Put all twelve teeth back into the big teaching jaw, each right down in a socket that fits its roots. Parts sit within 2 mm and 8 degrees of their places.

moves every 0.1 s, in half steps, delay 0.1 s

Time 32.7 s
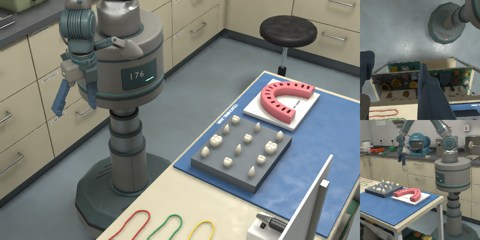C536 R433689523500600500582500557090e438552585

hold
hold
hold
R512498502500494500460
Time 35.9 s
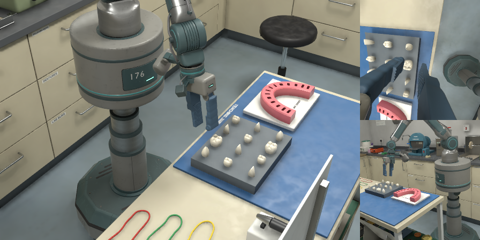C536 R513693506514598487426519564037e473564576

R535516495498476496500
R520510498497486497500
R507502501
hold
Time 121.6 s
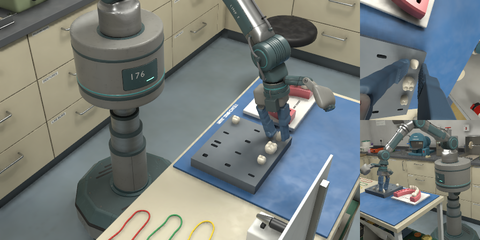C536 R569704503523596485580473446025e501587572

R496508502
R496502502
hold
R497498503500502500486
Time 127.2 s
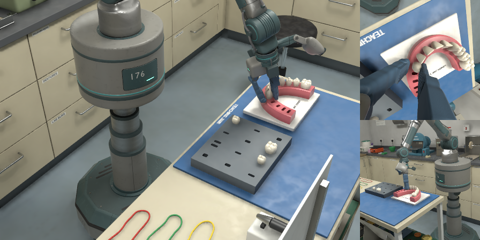C536 R569701551524597506594475521025e501570590

hold
R497490500
R499480502
R499466502
R499454502
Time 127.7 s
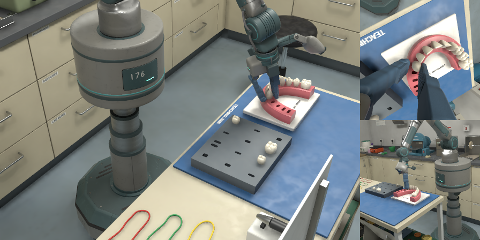C536 R569699551524597506595475521025e500569591

R493452497500502500500
R486460489500508500500
R475474480500518497504
R467486471500526497500
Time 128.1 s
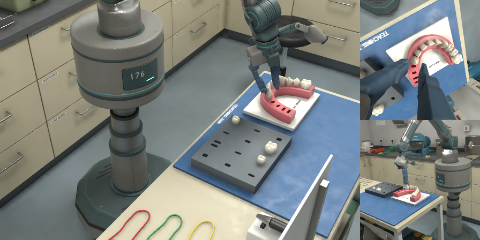C536 R568690549525597505595475517025e495564593

R458492463500532497500
R454496458500534497500
R451498455500536497500
R451500455498538499500
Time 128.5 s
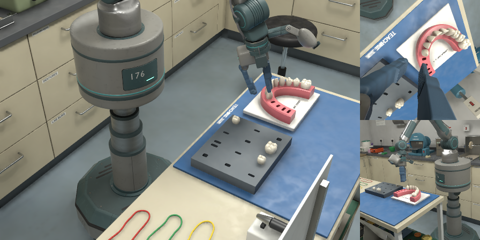C536 R559689541528596499596472494029e490562591

R451500455498538499500
R453502457498536499500
R451508455498536499500
R451516455498536499500
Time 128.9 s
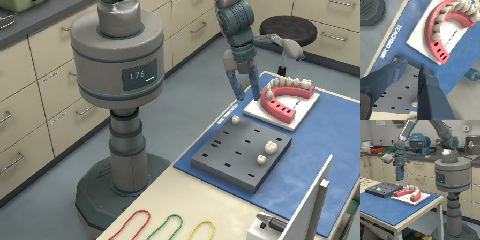C536 R549690531528596491590471468029e485561588

R455520461498534499500
R462520467498528499500
R475516480497518500500
R486508491497510500500
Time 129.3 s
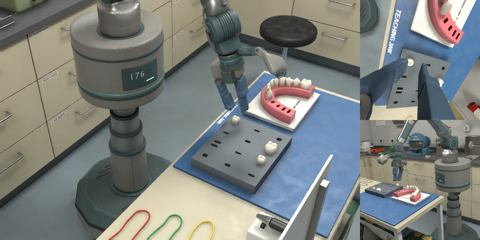C536 R540695523526595484579469447029e484563584

hold
hold
R499498502
hold
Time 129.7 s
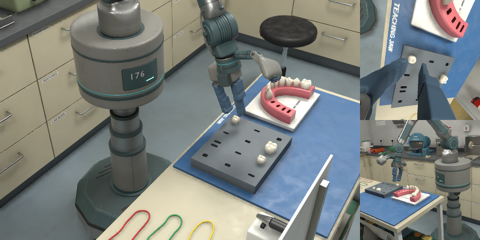C536 R540695523526595482578469446029e484563584

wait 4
R500498503
hold
hold
hold
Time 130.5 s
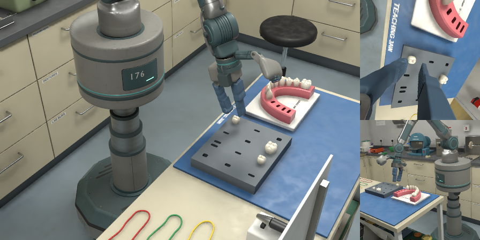C536 R540695523526595482579469446029e484563584

R496510502
R495522503500498500500
R496528502
R499528502
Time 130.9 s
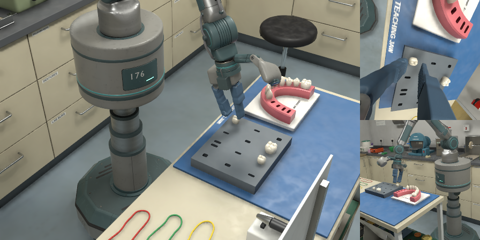C536 R540699523526595483579469447029e485565582

R497526503
R497518503
R496508502
R496502502
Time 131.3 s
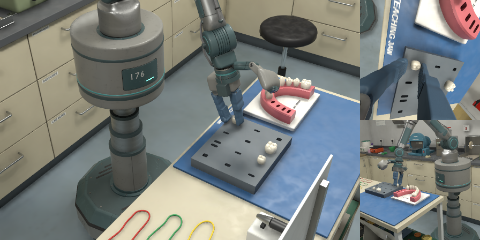C536 R539704523526595483579469447029e487567581

hold
hold
R499500502500500500486
hold
hold
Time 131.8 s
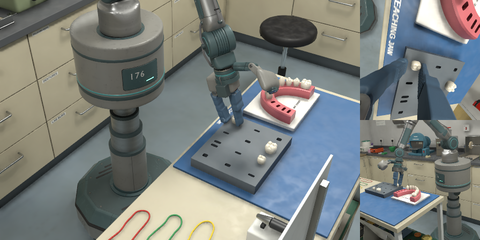C536 R539704523526595483579469447022e487567580

hold
hold
R499498502500500500492
hold
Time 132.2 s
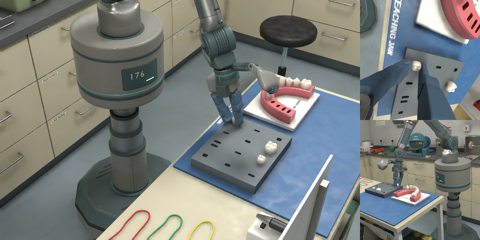C536 R539704523525595483579469447021e487567580

hold
R499490502
R499480502
R499464502
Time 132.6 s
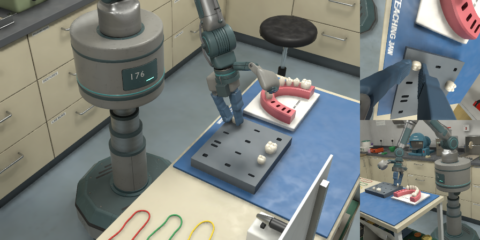C536 R539703523525595483579469447020e486566581

R500452503
R505442507500494500500
R511440512500488500500
R522446518500480500500
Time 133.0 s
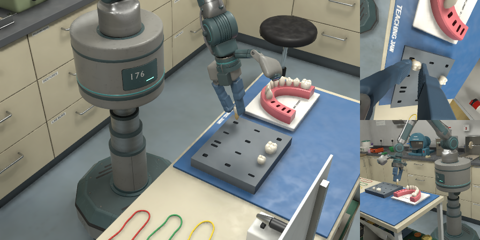C536 R540692524526595484581469450020e483561586

R531456522500472500500
R535472526500468500500
R537480527501466498500
R536488529501464498500
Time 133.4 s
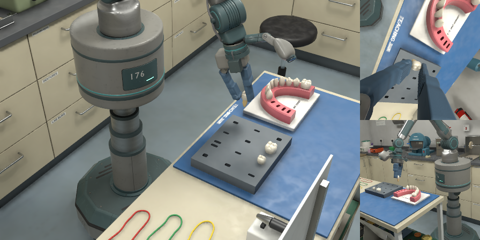C536 R548685529529595490590470470020e483559589

R536492529500464500500
R537494527500464500500
R539494529502464501500
R537494527501466498500
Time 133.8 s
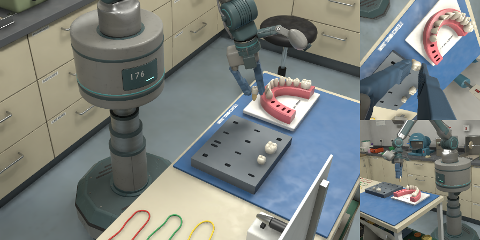C536 R556684535529596498595471496020e487561590

R536494529501466498500
R534494531500464500500
R536494529500464500500
R536498529500464500500
